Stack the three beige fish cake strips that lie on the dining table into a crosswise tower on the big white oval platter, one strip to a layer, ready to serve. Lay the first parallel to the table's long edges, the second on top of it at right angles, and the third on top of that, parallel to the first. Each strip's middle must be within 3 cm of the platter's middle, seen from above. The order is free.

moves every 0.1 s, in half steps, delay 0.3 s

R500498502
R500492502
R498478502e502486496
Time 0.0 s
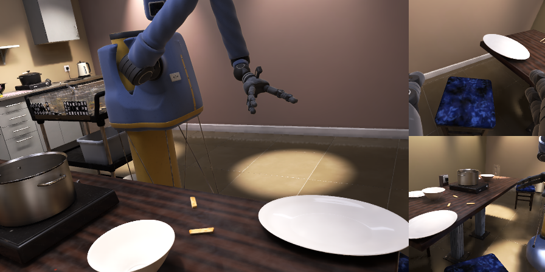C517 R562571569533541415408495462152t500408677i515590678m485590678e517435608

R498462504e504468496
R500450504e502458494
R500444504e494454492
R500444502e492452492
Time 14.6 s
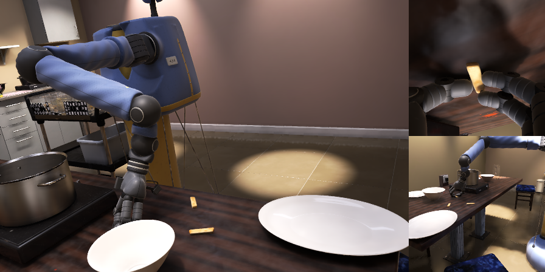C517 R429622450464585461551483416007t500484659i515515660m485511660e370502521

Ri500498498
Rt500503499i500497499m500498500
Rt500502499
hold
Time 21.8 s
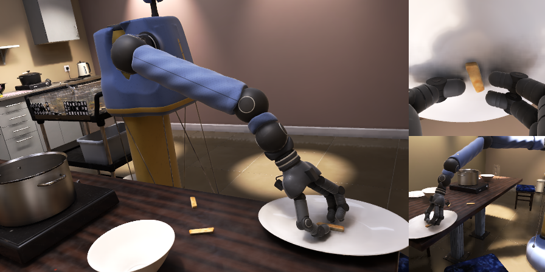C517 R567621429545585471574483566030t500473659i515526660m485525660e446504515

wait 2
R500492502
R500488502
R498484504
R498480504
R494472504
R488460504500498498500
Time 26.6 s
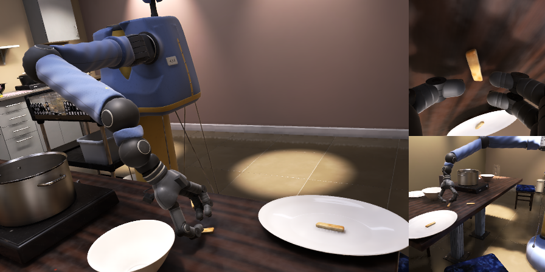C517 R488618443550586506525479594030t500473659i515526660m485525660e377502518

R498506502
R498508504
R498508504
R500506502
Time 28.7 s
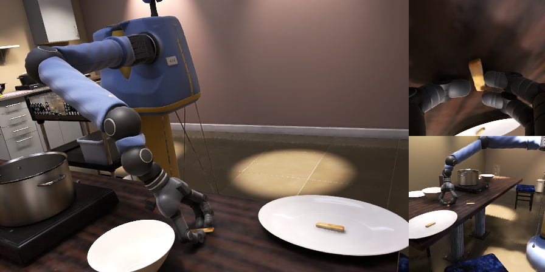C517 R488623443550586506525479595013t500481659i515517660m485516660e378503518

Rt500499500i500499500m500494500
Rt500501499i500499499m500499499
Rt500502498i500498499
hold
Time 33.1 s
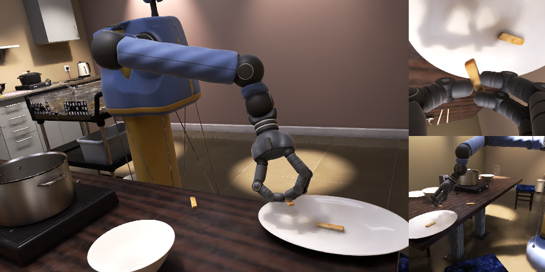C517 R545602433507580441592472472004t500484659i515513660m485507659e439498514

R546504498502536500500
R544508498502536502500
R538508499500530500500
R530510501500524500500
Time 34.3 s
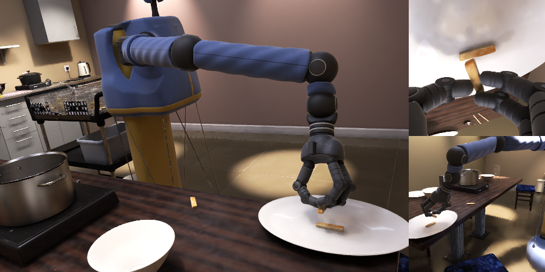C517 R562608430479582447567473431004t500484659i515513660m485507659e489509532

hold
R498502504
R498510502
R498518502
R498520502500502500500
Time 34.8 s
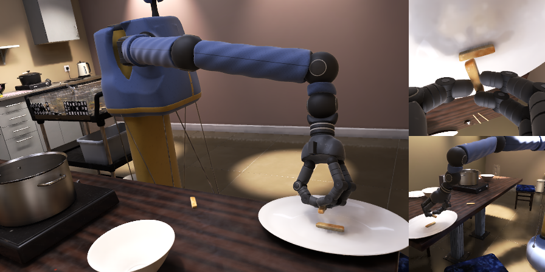C517 R562608431479582447567473431004t500484659i515513660m485507659e490510532

R498520500
R498520500500502500500
R498518502
R498512504
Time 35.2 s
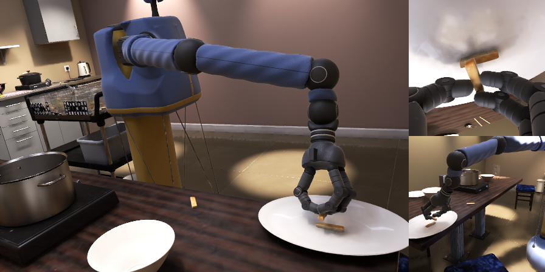C517 R562613430478582447567473431004t500484659i515513660m485507659e492513534

R496506504
R496504504
R496502504t500503498i500497499
hold
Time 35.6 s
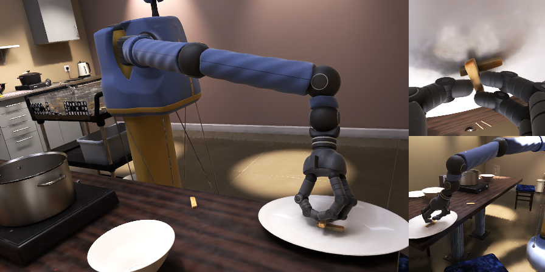C517 R562617430478582447566473430004t500484659i515513660m485507659e494516535

hold
R498496504
hold
hold
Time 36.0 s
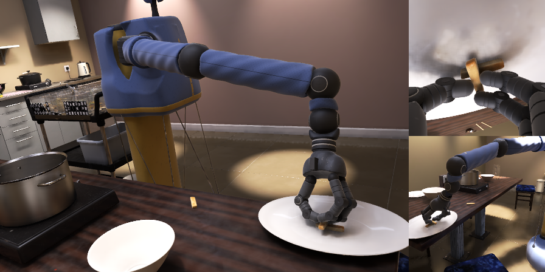C517 R562618430478582447567473430003t500484659i515513660m485507659e494517535

Rt500502499i500497499
Rt500501500i500499500
Rt500499500i500501500m500501500
Rt500498500i500502500m500503500
Rt500496500i500504500m500504500
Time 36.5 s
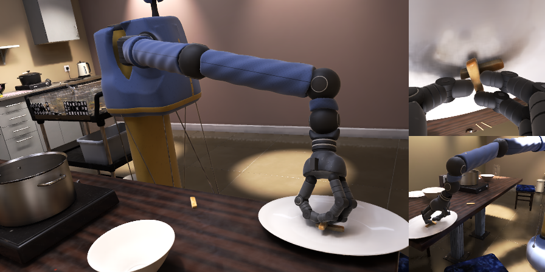C517 R562618430478582447567473430003t500484659i515513661m485507659e494517535

Rt500493500i500507500m500511501
Rt500490500i500511500m500516501
hold
Rt500496500
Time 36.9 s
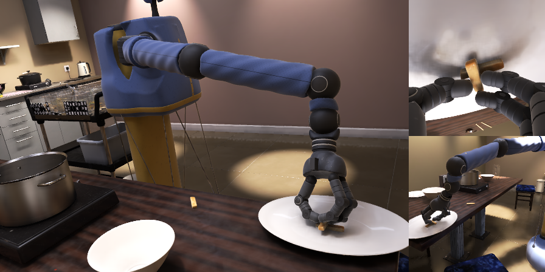C517 R562618430478582447567473430009t500481659i515516661m485510659e494517535

Ri500502499
hold
hold
hold
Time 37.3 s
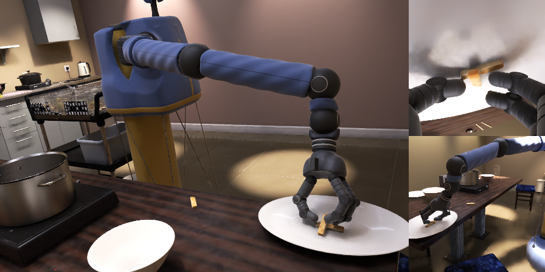C517 R562618430478582447567473430030t500473659i515525661m485525660e494517535

hold
R498492506
R498490506
R496486504
R496482504500502500500
R494476504
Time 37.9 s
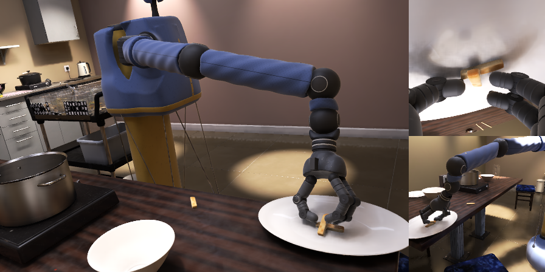C517 R562618430478582447567473430030t500473659i515526660m485525660e494517535

R488466510498498500500
R475456517498494500500e449462466
R459458527500488502500e422458455
R449464536500486502500
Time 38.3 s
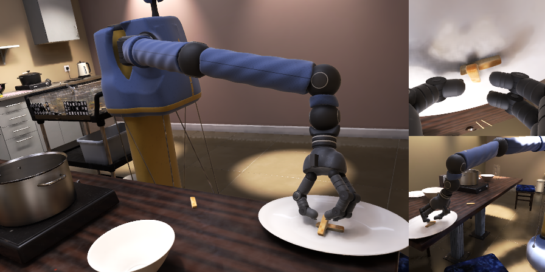C517 R561615430478582447566473430030t500473659i515526660m485525660e491513533

R441468538498484502500
R432474546498480504500
R422476553500478504500
R412482557500476504500e373482464
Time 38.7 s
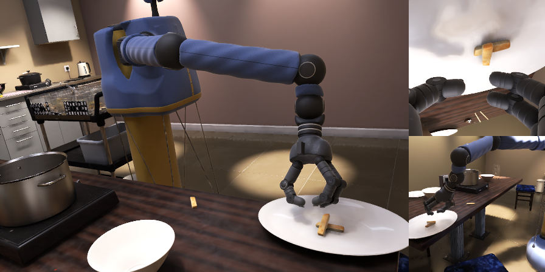C517 R553607436482581444572472437030t500473659i515526660m485525660e468504521

R410484557500476504500e373484474
R408490559502474504500e373494478
R410492559502474504500e371500486
R408496559502474504500e374502492
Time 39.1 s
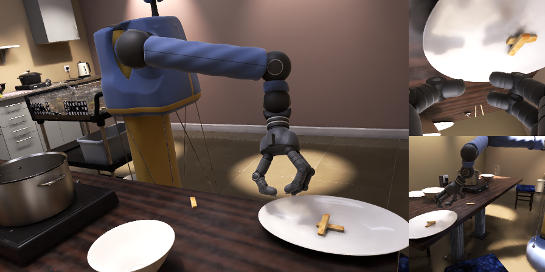C517 R536603446490579440583473451030t500473659i515526660m485525660e439498514

R410498559502474504500
R408502561504474504500
R410504559506476504500
R410508559506474504500
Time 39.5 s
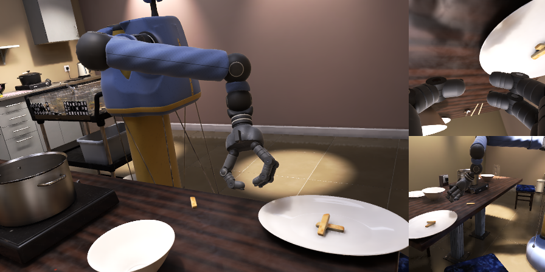C517 R517602459500580439591476468030t500473659i515526660m485525660e411498513

R412512557506474504500e373514526
R410518557506474506500
R416524555506476506500
R428530549506480504500
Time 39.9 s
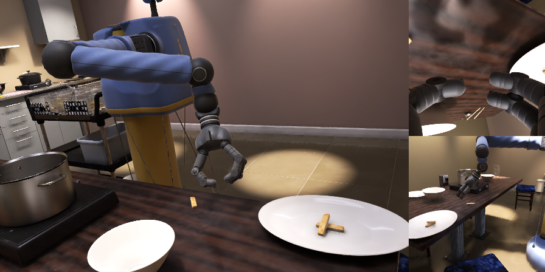C517 R498603471509581443597479485030t500473659i515526660m485525660e383501517

R443532538506484502500
R465530523504488502500
R482526513
R494514506
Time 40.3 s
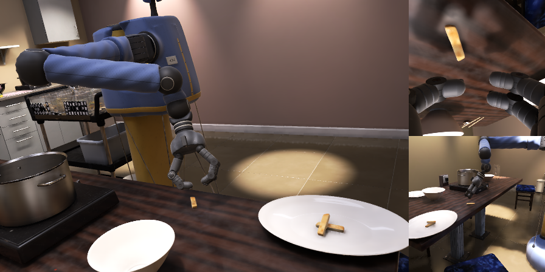C517 R482609482515584448598482500030t500473659i515526660m485525660e363505523

hold
hold
hold
hold
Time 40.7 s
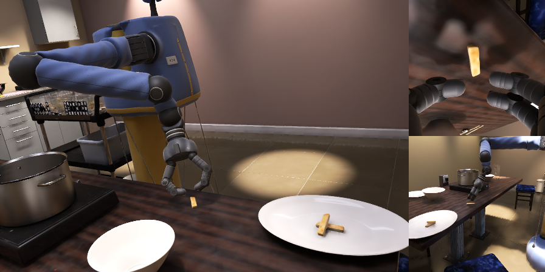C517 R478614484516585449598483503030t500473659i515526660m485525660e360505525

R500496502
hold
R502496502
hold
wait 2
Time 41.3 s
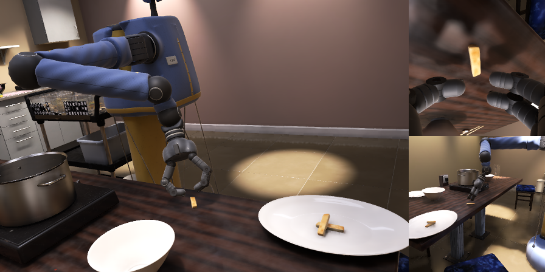C517 R478614484516585450598483503030t500473659i515526660m485525660e360505525

R504484500
R512472496498502498500
R530462485496508496500
R549460472496514496500
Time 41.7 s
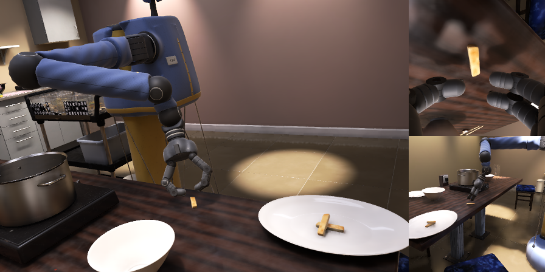C517 R479613483516585450598483503030t500473659i515526660m485525660e361505524

R569462458494520496500e587484465
R584468449492522494500e607482464
R590474447492524492500e615482466
R590478445494524492500e617486470
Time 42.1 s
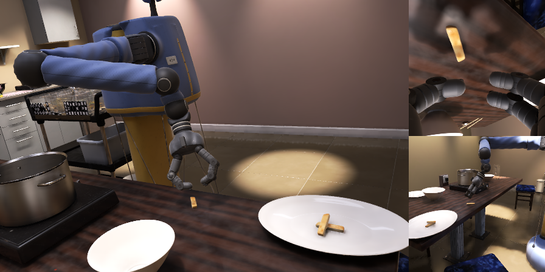C517 R489606477514583446598480495030t500473659i515526660m485525660e372503520

R590480445496524494500
R592486445498524494500
R592490445500524494500
R592494445504526494500e630498494
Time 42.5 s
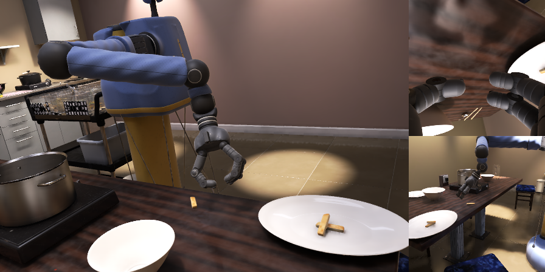C517 R508602464508580441594475479030t500473659i515526660m485525660e397499514

R592496443506526494500e630496502
R592496443508524494500e632502505
R590500443512524494500
R590504443514524494500
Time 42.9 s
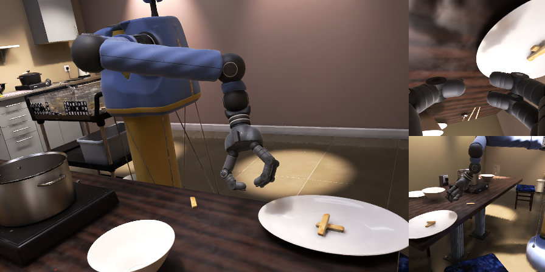C517 R528602451500582442587472460030t500473659i515526660m485525660e424498512

R580508447514522494500
R574510453512520494500e635520535
R563514458512516494500
R557516464510514494500
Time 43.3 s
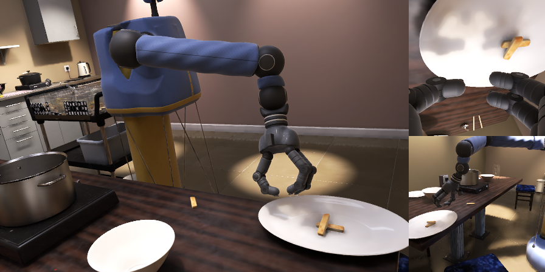C517 R547603439494588452578474443030t500473659i515526660m485525660e453501517

R543522473508512496500e630530554
R529522483504508498500e600528553
R518512489500504498500e567530538
R500508498
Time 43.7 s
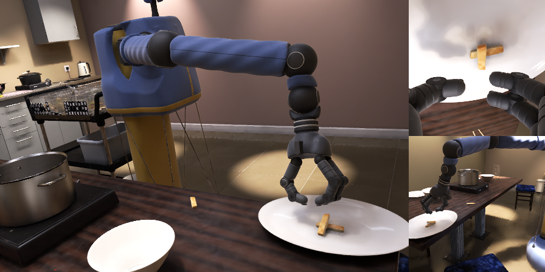C517 R559609431492592461569477432030t500473659i515526660m485525660e479505526

hold
hold
hold
R496502502504502496500
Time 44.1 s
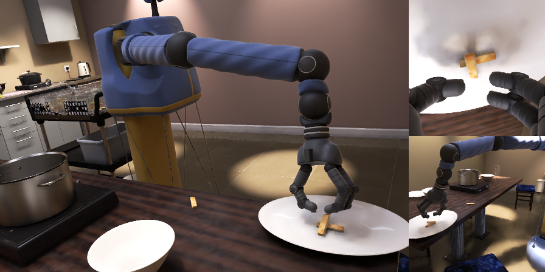C517 R561611429492592462568477430030t500473659i515526660m485525660e485507529

R494508502508504494500
R492512502510504494500
R494514504512504494500
R494516502510504494500
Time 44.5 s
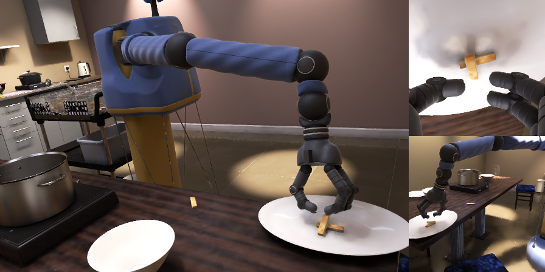C517 R561612429493593464566477429030t500473659i515526660m485525660e486508530

R494518504508504494500
R492516506506502496500
R492510508504502498500e539530531
R492508510e523520519
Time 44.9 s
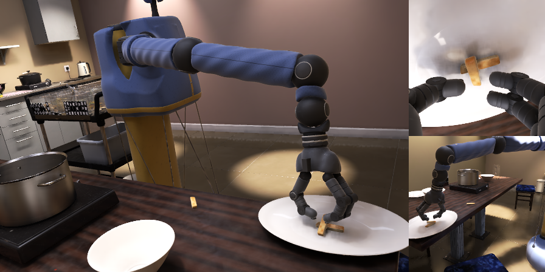C517 R561617428497596472563480425030t500473659i515526660m485525660e492513534

R492502510e510516512
R492500510e510518512
Re512518512
R494496510e512516514
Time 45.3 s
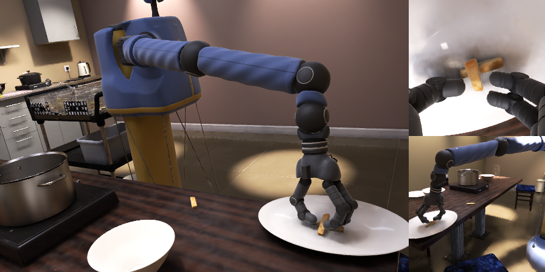C517 R561619428497596474562481424030t500473659i515526660m485525660e495515536

Re512518514
Re512518514
R492496510500500498500e512520512
R494494508500500500500e514514514
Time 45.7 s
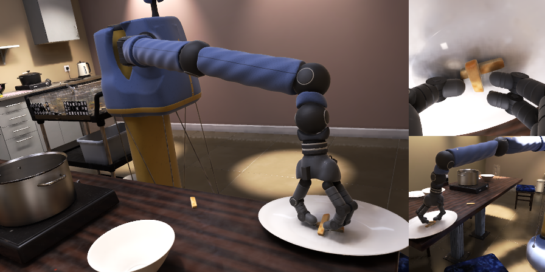C517 R561620428497596474562481424030t500473659i515526660m485525660e495515536

Rt500506500i500495500m500495500e516514513
Re514516514
Rt500505500m500495500e512518514
R492496510t500503500i500495500m500495500e512518514
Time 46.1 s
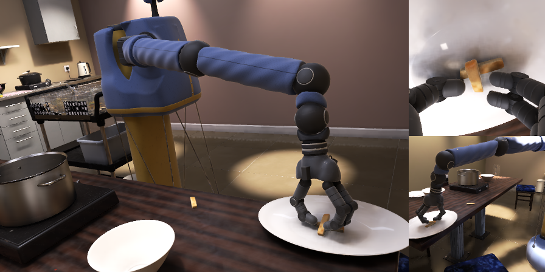C517 R561620428497597474563481424028t500474659i515525660m485524660e496515536

Rt500502500i500495500m500495500e512518514
Rt500503500i500495500m500495500e512518514
Rt500503500i500495500m500495500e512520514
Rt500504500i500495500m500495500e512518514
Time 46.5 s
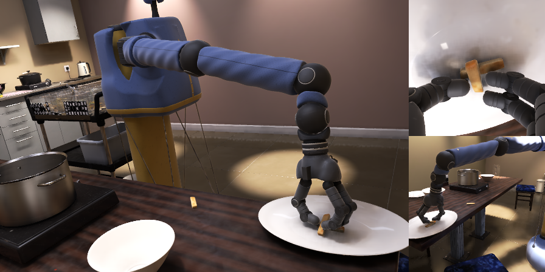C517 R561620428497596474562481424016t500480659i515518660m485518660e495515536

Rt500504500i500495500m500495500e514518514
Rt500504499i500495500m500495500e514518514
Rt500499499i500500499m500495500e512518514
Rt500501499i500498499m500500499e512518514
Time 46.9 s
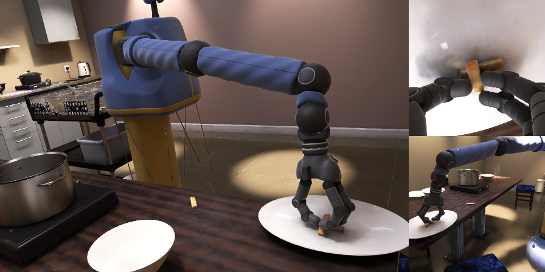C517 R561620428497596474562481424007t500483659i515514660m485512660e495515536

Rt500503498i500497498m500500499e514518514
Re514520514
Re512518514
Re512518514
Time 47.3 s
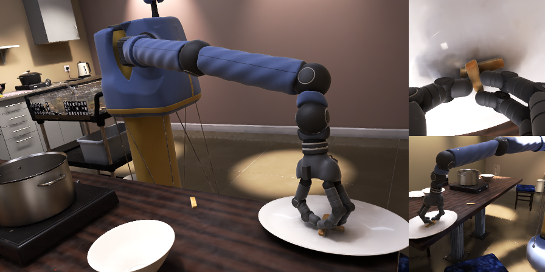C517 R561620428497596474562481424006t500483659i515513660m485509659e495515536

Re512518514
Re514520514
Re514518514
Re514518514
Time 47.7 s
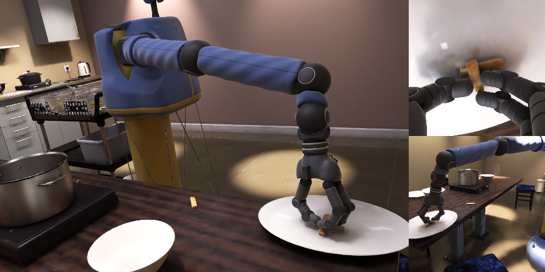C517 R561620428497596474562481424005t500484659i515513660m485509659e495515536

Re512520514
Re512520514
R496492508498500500500e514516514
R496488510496500500500e512520510
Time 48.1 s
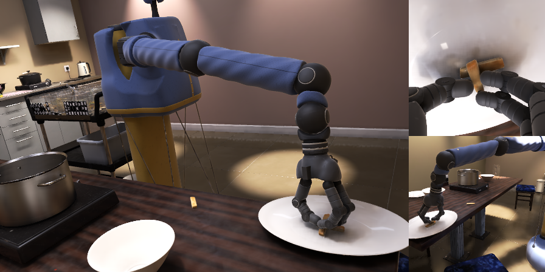C517 R561620428497596474562481424005t500484659i515513660m485509659e495515536

R492490514492500504500e494516498
R491490516484500511500e477508485
R497488516476500515500e486500488
R503490516475500517500
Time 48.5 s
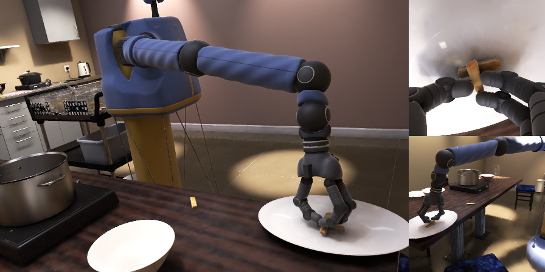C517 R561618429496596471563480425005t500484659i515513660m485509659e493515534

R507494516475500517500
R506496514478500515500
R502498510484500513500
R498498506488500508500
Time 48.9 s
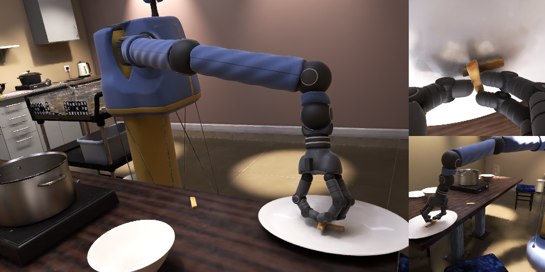C517 R562617430485588455565474429005t500484659i515513660m485509659e489512531

hold
hold
hold
R498496506
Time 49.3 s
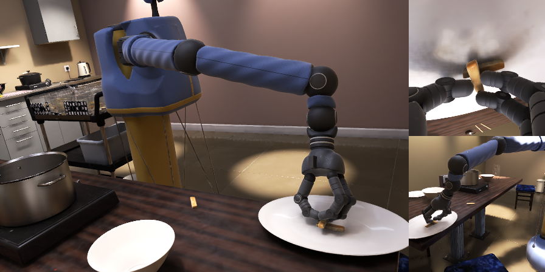C517 R562618431480583447567472431005t500484659i515513660m485509659e491513533

hold
R500496504498500500500
hold
R502498504
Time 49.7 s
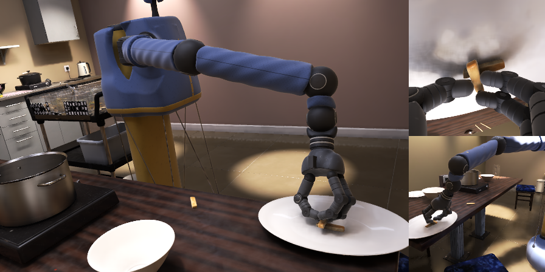C517 R562618431480583447567472431005t500484659i515513660m485509659e491513533

R500500502
R500500504
R498500504
hold
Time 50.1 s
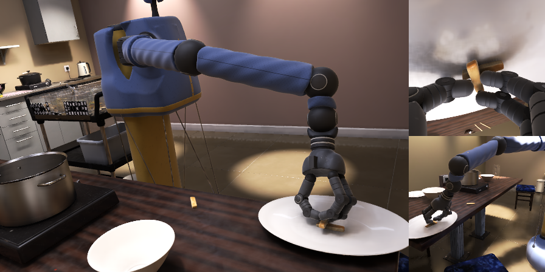C517 R563618431480582447567472431005t500484659i515513660m485509659e492514533

hold
hold
hold
hold
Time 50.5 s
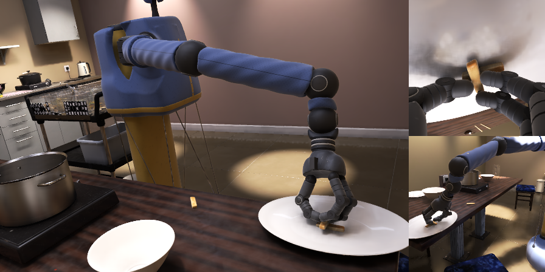C517 R563619431480582447567472432005t500484659i515513660m485509659e492514534

R496496504
hold
R496496504t500502499i500496498
hold
hold
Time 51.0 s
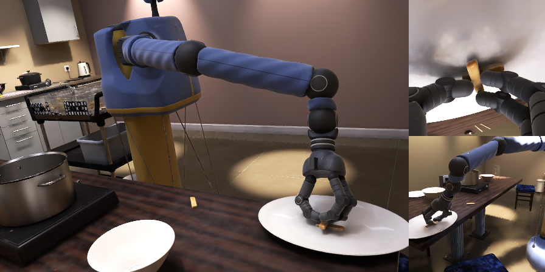C517 R562619431480582447567472431005t500484659i515513660m485509659e492514533

Ri500497499
Rt500501500i500499500
Rt500499500i500501500m500501500
Rt500497500i500502500m500503500
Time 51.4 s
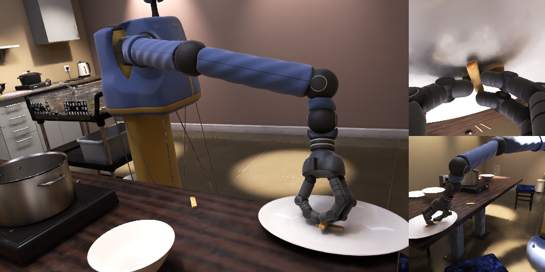C517 R562619431480582447567472431005t500484659i515513660m485509659e491514533

R498494504t500496500i500504500m500504500
Rt500493500i500508500m500510500
Rt500491500i500511500m500514501
hold
